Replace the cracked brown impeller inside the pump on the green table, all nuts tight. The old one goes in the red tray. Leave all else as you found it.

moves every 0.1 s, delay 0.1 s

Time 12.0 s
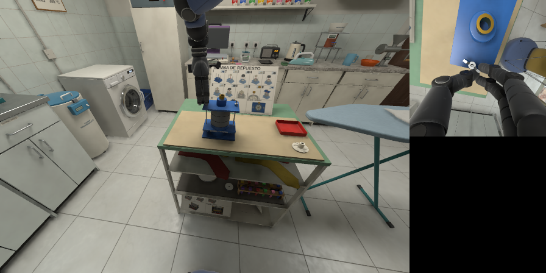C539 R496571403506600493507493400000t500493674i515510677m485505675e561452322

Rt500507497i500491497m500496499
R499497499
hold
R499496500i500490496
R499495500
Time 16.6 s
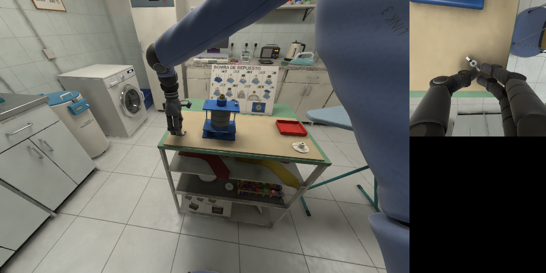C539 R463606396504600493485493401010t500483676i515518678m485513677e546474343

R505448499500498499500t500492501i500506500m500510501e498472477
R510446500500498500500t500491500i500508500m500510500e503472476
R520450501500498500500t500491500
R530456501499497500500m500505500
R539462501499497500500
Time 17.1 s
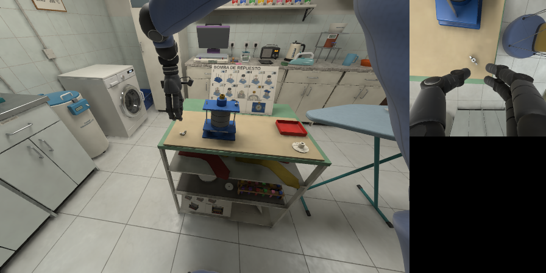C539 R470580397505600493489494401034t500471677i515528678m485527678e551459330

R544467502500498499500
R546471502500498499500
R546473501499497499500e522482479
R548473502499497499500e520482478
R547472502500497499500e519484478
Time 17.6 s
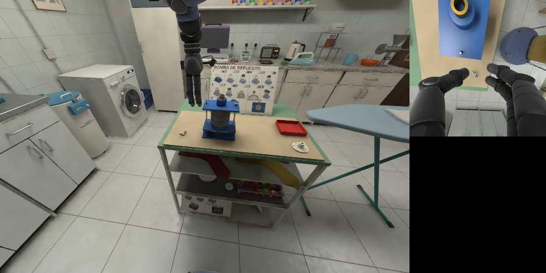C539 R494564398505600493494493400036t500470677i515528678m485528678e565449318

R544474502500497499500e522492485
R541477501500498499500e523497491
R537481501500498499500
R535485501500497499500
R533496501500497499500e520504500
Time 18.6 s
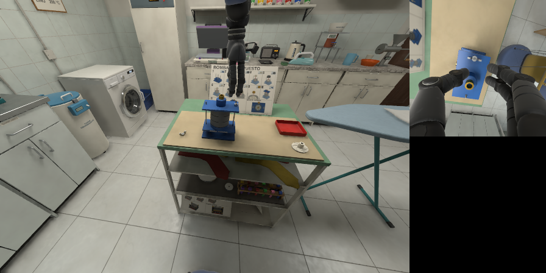C539 R529559400506600493503493400036t500470677i515528678m485528678e586449314

R499503498
hold
hold
hold
R510500496
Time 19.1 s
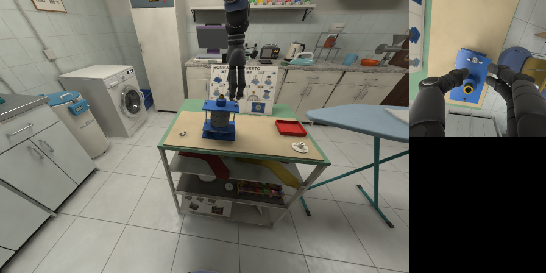C539 R529561400507600494505494400036t500470677i515528678m485528678e587450314

R521502492
R527503490
R525505490
R514510494
R504516498
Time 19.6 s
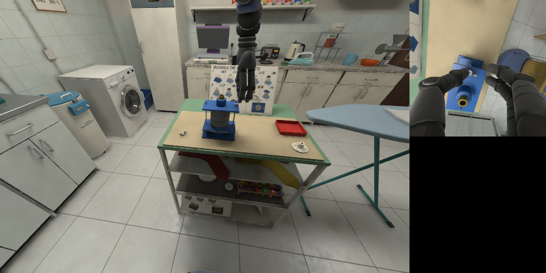C539 R540563396506600494505494400036t500470677i515528678m485528678e597451311

R499516500
R499511499e506511509
R499504498e506508506
hold
hold
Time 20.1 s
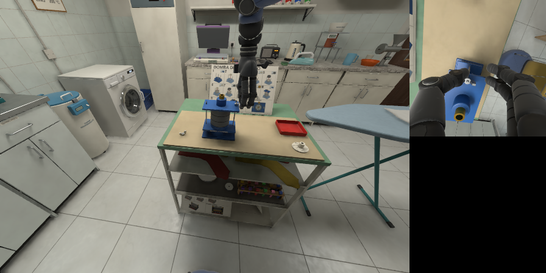C539 R540569396506600494505494400036t500470677i515528678m485528678e600454313

hold
hold
hold
R495499504
R490499508
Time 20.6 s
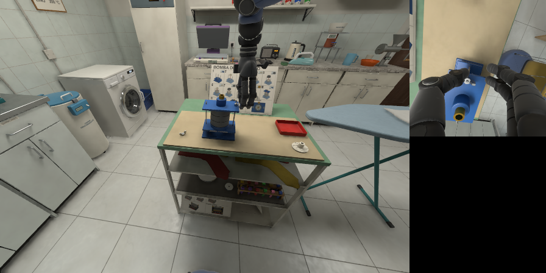C539 R540569396506600494505494400036t500470677i515528678m485528678e599454314

R481499508
R474499504
R475499492
R482498480
R496497473
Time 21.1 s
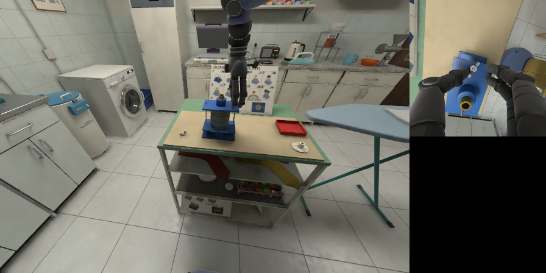C539 R530570397507600494505493400036t500469677i515528678m485528678e594454317

R509498474t500501500e519497487
R520499484
R525499496t500502500
R522499511
R514499522499500500500
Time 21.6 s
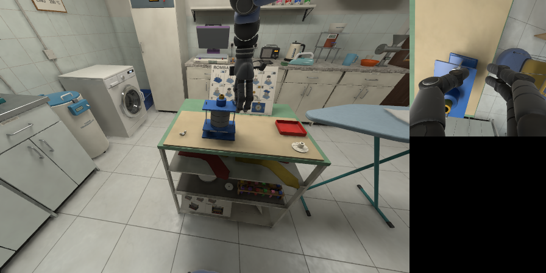C539 R538569389506600494506494400035t500471677i515528678m485528678e602454312

R498500525
R485499522
R475499510t500498500e478501513
R472498498e484499507
R478498484t500498500e496499500
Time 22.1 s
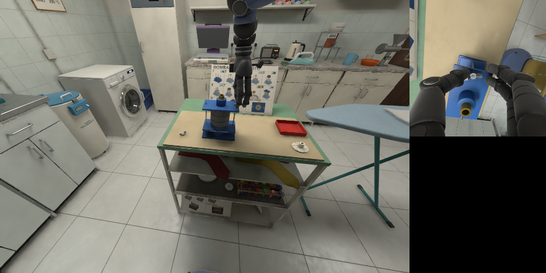C539 R532570399506600493505493400036t500470677i515528678m485528678e593455317

R488498475e509499494
R503498473e518499490
R516499478e523499488
R524500491t500502500
R525499504
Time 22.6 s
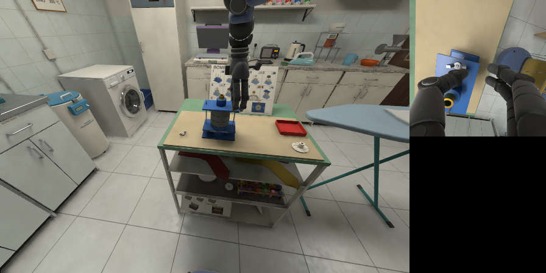C539 R534569389506600494506494400037t500469677i515528678m485528678e601453312

R517499517t500501500
R506499525
R491499525
R479499517t500499500
R473499503
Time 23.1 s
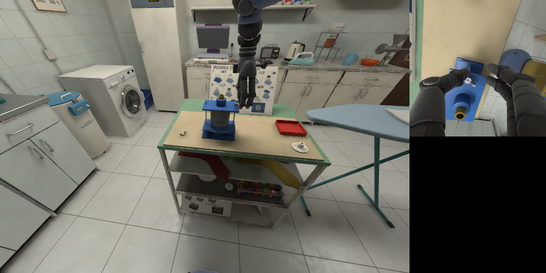C539 R538570399506600493506493400034t500471677i515528678m485528678e596455317

R473498490t500499500e489499503
R483498478e502497495
R496498472
R511498475
R521499484
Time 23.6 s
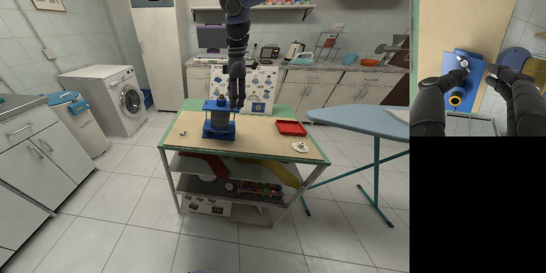C539 R530569391507600494506494400037t500469677i515528678m485528678e598454314

R525500499
R523500512
R511499523
R498499526e482503514
R483499520e477502515
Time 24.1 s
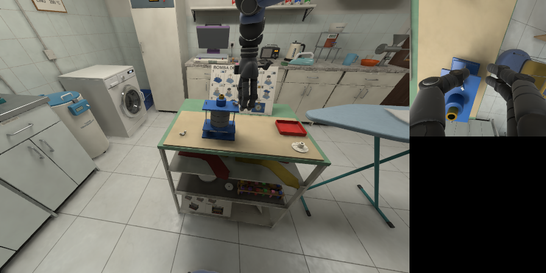C539 R539570397506600493506493400035t500471676i515528678m485528678e599455315

R474498510e478502513
R474498495e488501507
R479498484e497500500
R488498481e505500497
R496499486e507500497
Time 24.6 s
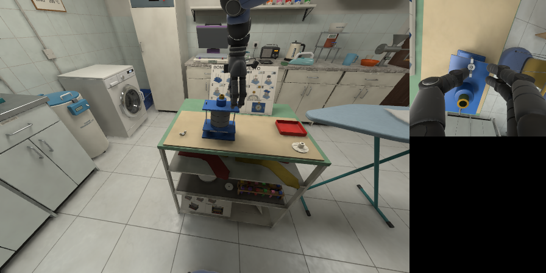C539 R530569395507600494506493400035t500470676i515528678m485528678e594454317

R499499492
hold
hold
hold
R500500503500495500500t500504500i500495500m500496500
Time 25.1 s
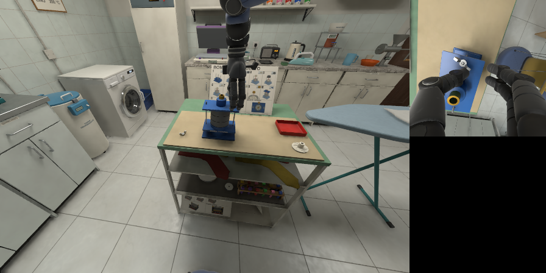C539 R529569393506600493506493400035t500470676i515528678m485528678e595454316

R501501508500491500500t500505500m500495500
R501501510500490500500i500495500m500495500
R501501509500490500500t500505500i500495500m500495500
R500501505501493500500t500506498i500495498m500495498
R499499501t500502500i500498500m500498500
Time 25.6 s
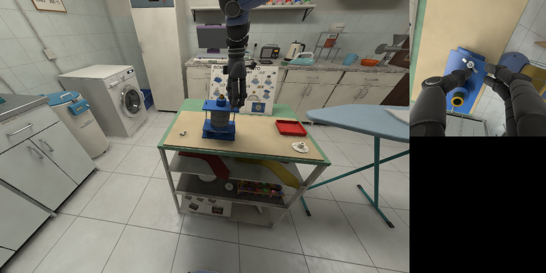C539 R530571397507600494521493402022t500477676i515522678m485522678e592454317

Rt500507497i500494498m500494498
Rt500501501i500499501m500499501
Rt500502501i500497501m500497501
Rt500501502i500497501m500498501
Rt500503501i500495500m500496500
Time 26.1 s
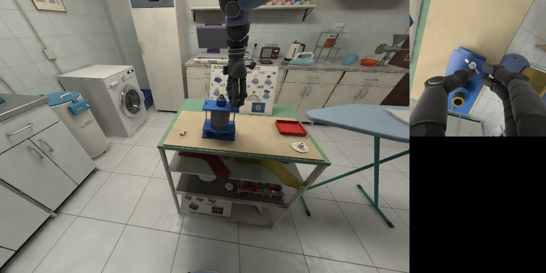C539 R530571397507600495522494403014t500481676i515518678m485518678e593454317

Rt500504500i500495500m500495500
Rt500505500i500495500m500496500
Rt500505500i500495500m500496500
Rt500505500i500494500m500495500
Rt500505500
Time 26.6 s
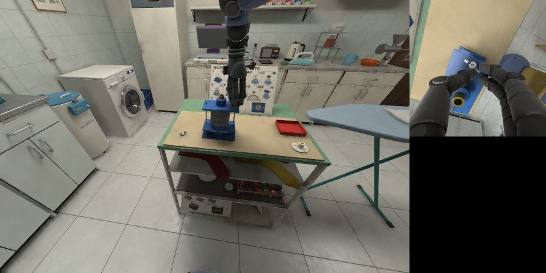C539 R530571397507600495522494403001t500487677i515511678m485512678e593454317

Rt500502499i500499499m500498500
Rt500508496i500493497m500495498
Rt500515492i500487494m500490495
Rt500519490i500484492m500487493
R499498499t500512494i500488494m500494497
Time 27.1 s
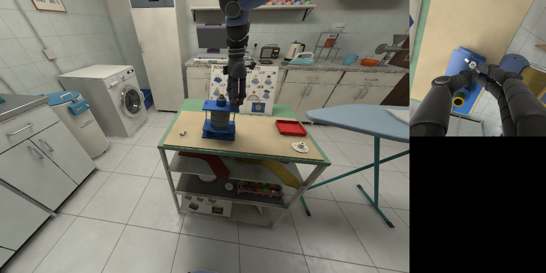C539 R530571397507600495522494403000t500492675i515508678m485504676e593454317

R499497499t500509496i500489495m500497498
R499496499m500497499
R499495499
R499493499
R498490499
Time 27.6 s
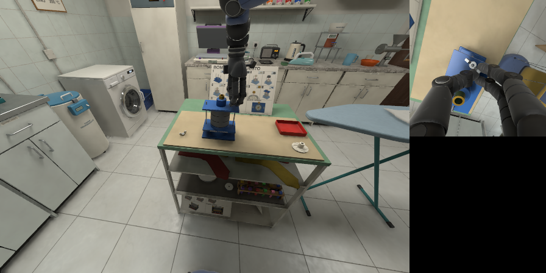C539 R530569397507600495522494403000t500492675i515508678m485504676e592453316

R498487499
R498485499
R499490499
hold
R499499499
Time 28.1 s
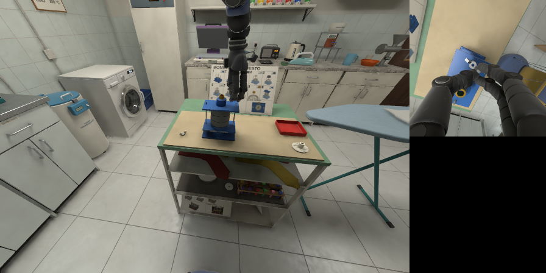C539 R530564398507600495522494403000t500492675i515508678m485504676e591451314

hold
R499498498
R503496495500502500500
R507495492500503500500
R510499490500504500500
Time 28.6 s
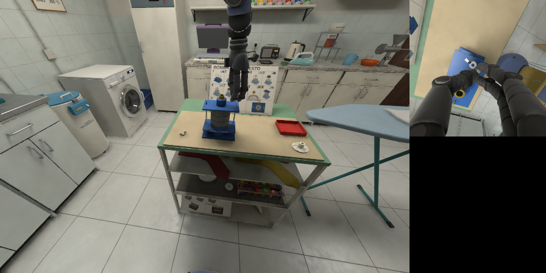C539 R532563395507600495519494402000t500492675i515508678m485504676e593451313

R514504487500504500500
R520509482500504499500e522503492
R526514477500503499500e529504489
R529523474499503500500e536510491
R529533475499504500500e537517497
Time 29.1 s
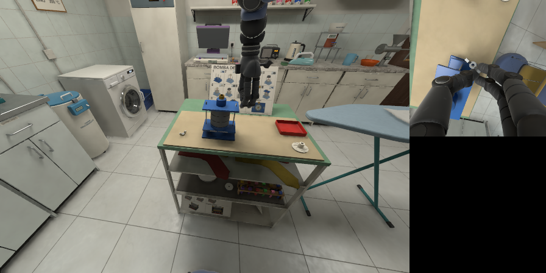C539 R545572385506600494512493401000t500492675i515508678m485504676e607453308

R521544482500504500500t500509496i500488495e532524508
R511551490500504500500e531538523
R504551496500503499500t500510496i500487495m500495498e523540529
R501549499500503499500t500509496m500496498e513534527
R499542498t500510495i500487494m500495498e507525521
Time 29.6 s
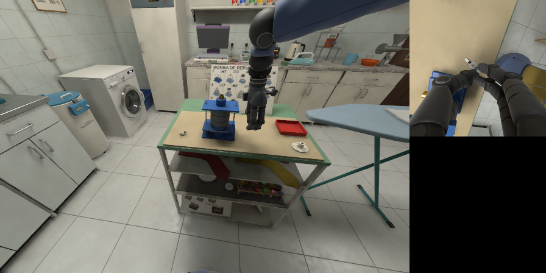C539 R550597381507600493506493400000t500492675i515508678m485504676e620469317

R498536498t500513494i500485493m500493497e505521517
R499528499t500516492i500483491m500491496e504517513
R499522499t500518490i500481490m500490494
R499515499t500517491i500481491m500491495
R499509499t500512495i500485494m500495498e508515507
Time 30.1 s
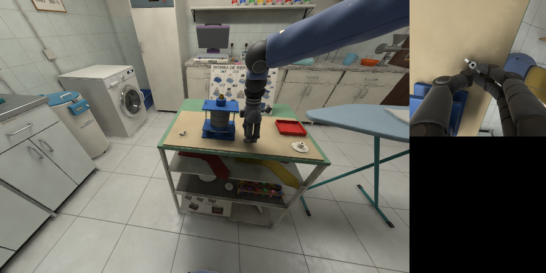C539 R550611380507600493506493400000t500493675i515508678m485502675e621477324

Rt500508497i500488495m500498499
hold
R499501500t500511495i500485493m500494498
Rt500514493i500482491m500492496
Rt500511495i500486494m500493497
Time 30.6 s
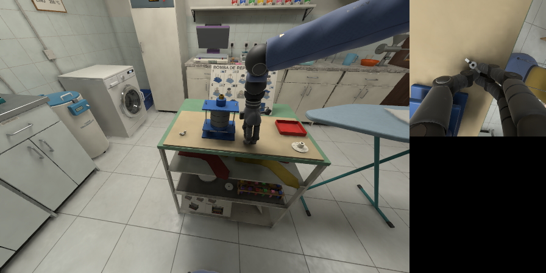C539 R550612381506600494506493400000t500493675i515508678m485503676e622479325

R499500499t500503499i500495498m500498499
R499499499t500499500i500501500m500501500
Rt500497500i500502500m500503500
R499498500t500496500i500503500m500504500
R499490499500500500500t500494500i500503499m500505500
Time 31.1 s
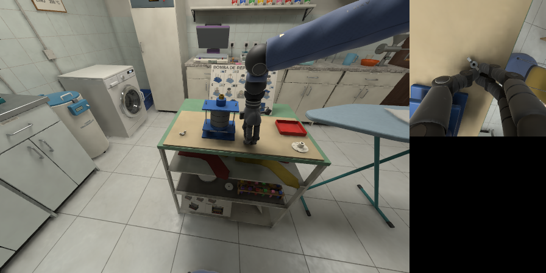C539 R550612381506600494506493400000t500491675i515512679m485506675e622479325

R499480499t500485501i500512499m500513501
R499467499t500488502i500510500m500513502
R499457499t500492501i500507500e499480484
R499450499500502500500m500505501e499477479
R498447499501504501500t500496500i500504500m500506501e500478478
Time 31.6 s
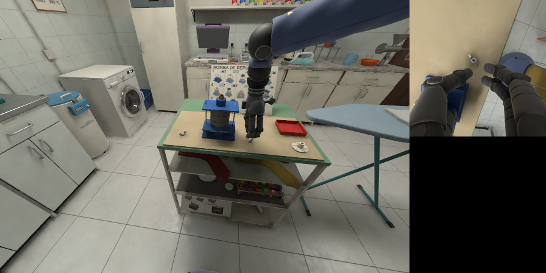C539 R550595381506600494505494400021t500477676i515522678m485520677e622471317

R495448501501504501500t500488500i500512500m500514501e498481481
R491450504501505501500t500483500i500517500m500518500e493482486
R484457510501505501500m500514500e486485494
R477461515501505501500m500508500e479486500
R470468519501505501500
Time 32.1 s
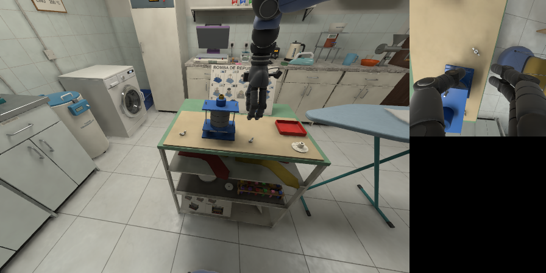C539 R544570385503600496496496400056t500460676i515539678m485538678e617461311

R467474521502505501500
R470481519502505501500
R473484517502505501500
R476487516502505501500
R476488515502504501500e481499510
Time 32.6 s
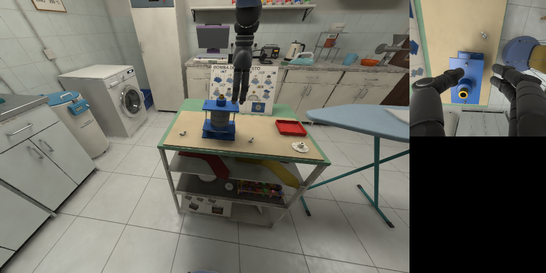C539 R529560396501600499487499401057t500459676i515539678m485539678e604458316

R476489515e476494506
R476489514e469487501
R478491513e472491502
R482495511e480498506
R490501507e492503506
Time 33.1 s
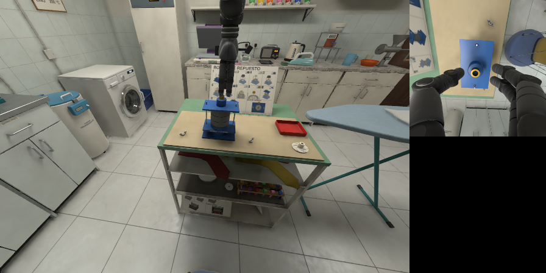C539 R518556404501600500485500401057t500459676i515540678m485539678e590454318

R496504502e500504505
Re504504503
hold
hold
hold
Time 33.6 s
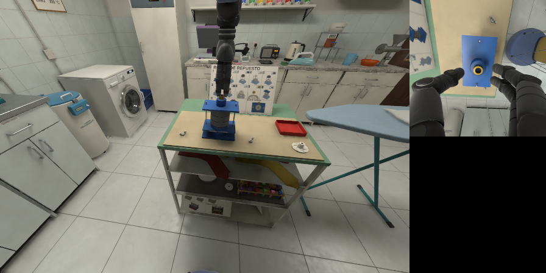C539 R517557404500600500485500401057t500459676i515540678m485539678e589454319

R498504499
R498510499
R498515499500500501500
R499516499
R499517499
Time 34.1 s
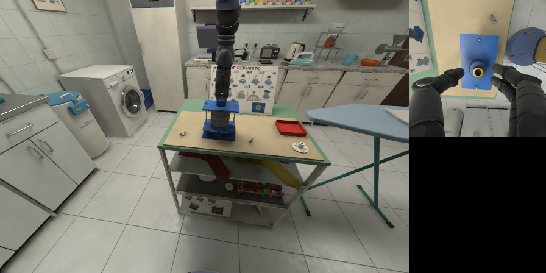C539 R517563404499600500485500401057t500459676i515540678m485539678e592458322

R498517499t500504500i500496500m500496500
R498513499i500495500m500495500
R499508499t500505500i500495500m500495500
R499503499t500505500i500495500m500495500
Rt500505500i500495500m500495500
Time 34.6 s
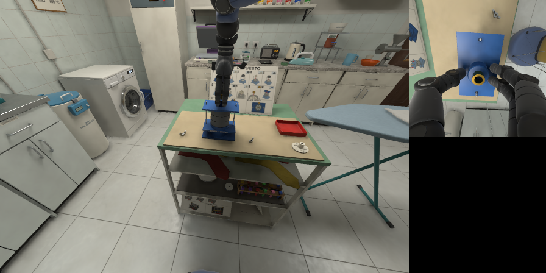C539 R517569404499600500485500401046t500465676i515534678m485534678e593461324

Rt500504500i500495500m500495500
Rt500504500i500495500m500495500
Rt500499500i500495500m500495500
Rt500504499i500497499m500497499
Rt500513496i500491497m500490497
Rt500523492i500485495m500484495
Rt500525491i500483494m500482494
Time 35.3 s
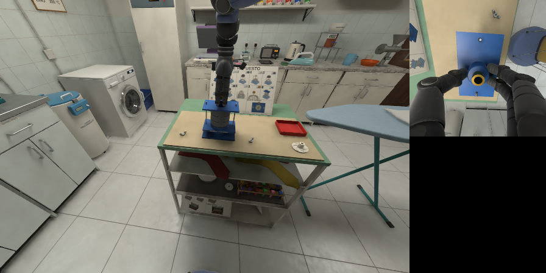C539 R517570404499600500485500401036t500470676i515528678m485529678e593461324

Ri500482494m500481494
R499496499
R499488499e494494495
R498478498e492489491
R498468498
R498464499
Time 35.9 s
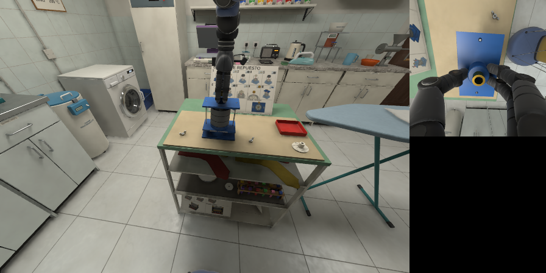C539 R517560404499600500485500401036t500470676i515528678m485528678e591457321

R495470502
R489478506
R484490510
R479498514
R472503520
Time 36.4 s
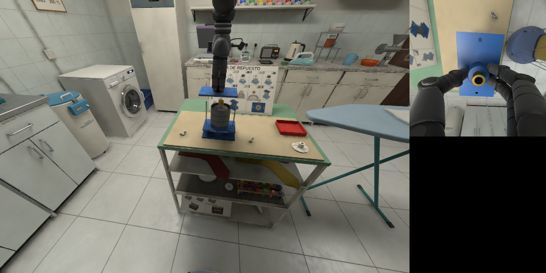C539 R511554409499600500485500401036t500470676i515528678m485528678e582454321

R465505524
R461507527
R459508528
R459509528e450517521
R459512528e450520520
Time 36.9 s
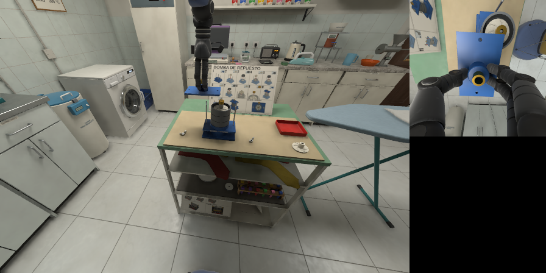C539 R492558423500600499485499401036t500470676i515528678m485528678e558461332

R462519526e457524521
R467528523e465529523
R477537516e481529523
R486544509e495529522
R495546504e506527521
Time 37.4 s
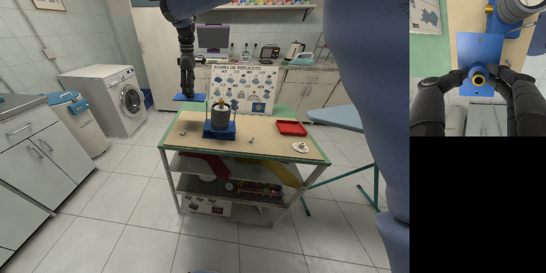C539 R477576434500600499485499401036t500470676i515528678m485528678e544474342

R499546500e510526519
R500542499e511524517
R500538498e508523516
R500531499e505520513
R500527498e503517511
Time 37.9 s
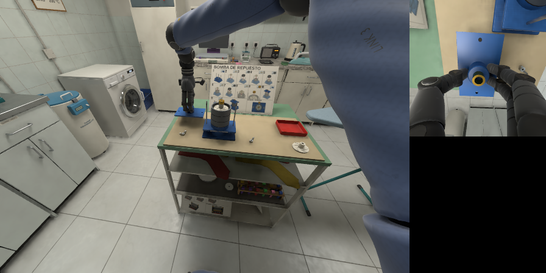C539 R477600434500600500485500401036t500470676i515528678m485528678e548485350

R500520498
R500514499
R500510499
R499507499
R499502499
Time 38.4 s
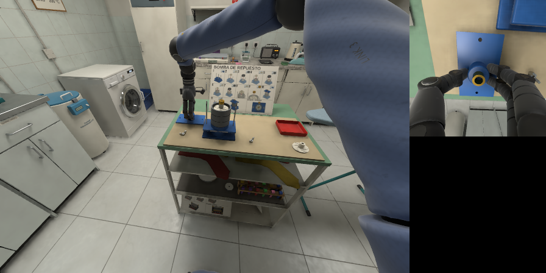C539 R477607434499600500485500401036t500470676i515528677m485528678e550490353

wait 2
R499500499t500512497i500491498m500490498
R499499499t500499500i500499500m500499500
Rt500498500i500501500m500501500
R499498499t500498500i500503500m500503500
R499492499t500497500i500504500m500504500
R499484499m500504500
R499474499t500498500i500503500m500503500
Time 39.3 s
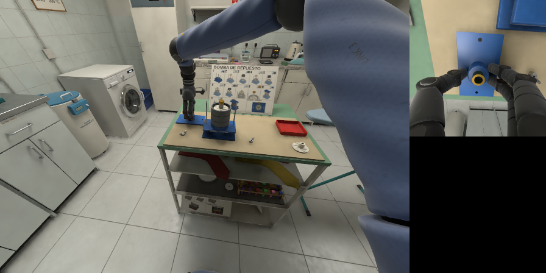C539 R477605434499600500485500401044t500466676i515532678m485532678e550488352

R499467499500502500500m500502500
R499460499500515500500t500499500i500502500
R500455499500530499500t500503500i500496500m500495500
R504452495499540499500t500504500
R508451491499545500500i500495500m500495500e504489493
